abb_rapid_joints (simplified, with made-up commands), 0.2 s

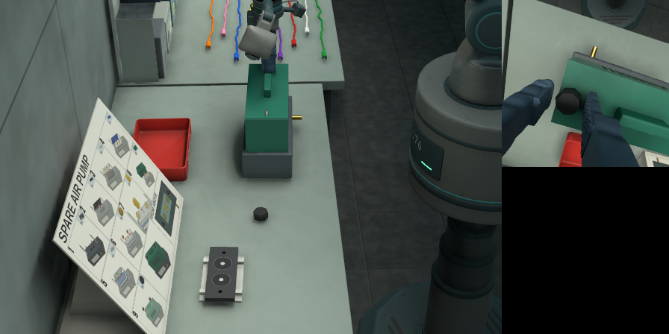R joints 29 25 115 -1 40 -10, 453 -232 178, -1 -1 -100, 31 95 -1, 41. Torso joints 264. Camera 965 1348 1146, -22 -77 -60, -95 30 -2
MoveAbsJ [28.5,25.3,114.8,-0.9,40.0,-9.9], v10, fine, tool0;
g_MoveTo 40.9;
Set_torso [263.6];

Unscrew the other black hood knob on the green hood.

MoveAbsJ [28.8,26.2,113.2,-0.4,40.4,20.1], v50, fine, tool0;
